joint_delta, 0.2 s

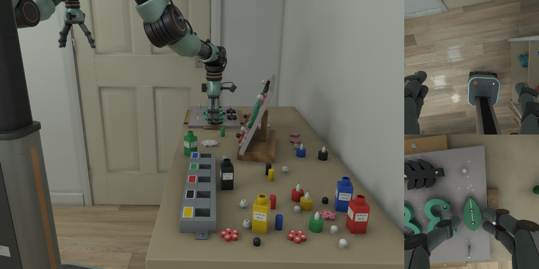R joints 13 24 59 25 -74 158, 454 -450 34, 1 0 -100, -99 -16 0, 32, tips 0 -25 146, 12 24 146, -12 24 147. L joints 35 -7 80 -6 -115 91, 579 187 287, 0 0 -100, 0 -100 0, 126, tips 0 75 145, 12 -74 147, -12 -74 147. Torso joints 930. Base. Camera -804 -723 420, 91 23 -33, 25 -97 0

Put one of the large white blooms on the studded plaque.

R486510545508470515501t500500500i500501500m500500500 L500500500500500500500 B500500500
